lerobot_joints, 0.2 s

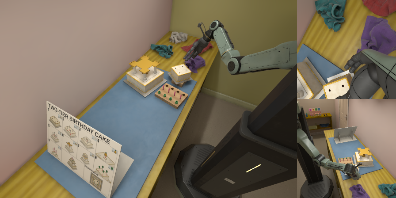R joints -39 38 71 33 -106 55, 447 513 179, -81 35 -47, 56 23 -80, 84, tips 20 5 149, 30 108 150, 8 108 150, -13 48 80. Torso joints 679. Base. Camera -543 293 790, 57 33 -75, 49 -87 -1
{"j1.pos": -38.8, "j2.pos": 38.5, "j3.pos": 71.1, "j4.pos": 32.5, "j5.pos": -105.6, "j6.pos": 55.2, "grip.pos": 73, "thumb_x.pos": 19.6, "thumb_y.pos": 5.1, "thumb_z.pos": 148.8, "index_x.pos": 30.3, "index_y.pos": 108.1, "index_z.pos": 150.2, "middle_x.pos": 8.1, "middle_y.pos": 107.6, "middle_z.pos": 149.8, "ring_x.pos": -13.4, "ring_y.pos": 48.5, "ring_z.pos": 80.3, "t1.pos": 679.4, "forward.pos": 0.0, "left.pos": 0.0, "turn_left.pos": 0.0}

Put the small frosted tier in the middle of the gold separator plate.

{"j1.pos": -35.3, "j2.pos": 34.3, "j3.pos": 69.8, "j4.pos": 35.7, "j5.pos": -106.7, "j6.pos": 64.2, "grip.pos": 73, "thumb_x.pos": 19.7, "thumb_y.pos": 4.8, "thumb_z.pos": 148.8, "index_x.pos": 30.3, "index_y.pos": 107.7, "index_z.pos": 150.2, "middle_x.pos": 8.1, "middle_y.pos": 107.3, "middle_z.pos": 149.8, "ring_x.pos": -13.4, "ring_y.pos": 48.5, "ring_z.pos": 80.4, "t1.pos": 679.4, "forward.pos": 0.1, "left.pos": 0.0, "turn_left.pos": 0.0}
